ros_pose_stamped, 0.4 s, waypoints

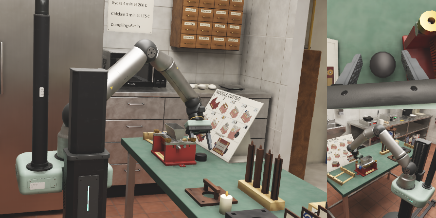R 44 -550 909, -61 3 -79, 5 100 0, 66. Camera -1562 329 1407, 90 -38 -18, -38 -92 7
pose: {position: {x: 0.0443, y: -0.5500, z: 0.9090}, orientation: {x: -0.022, y: -0.947, z: -0.008, w: 0.322}}
gripper: {position: 0.0662}

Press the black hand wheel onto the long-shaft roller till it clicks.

pose: {position: {x: 0.0457, y: -0.5497, z: 0.8920}, orientation: {x: -0.022, y: -0.947, z: -0.008, w: 0.321}}
